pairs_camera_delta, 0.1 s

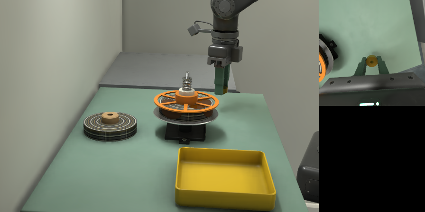R 161 -46 1236, -2 94 34, 44 -30 85, 29. Camera 441, 2 -94 -34

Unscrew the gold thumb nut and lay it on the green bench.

position x=+0 y=+31 z=+12 rotation rx=+0.1 ry=-0.1 rz=+0.1 grip=-6
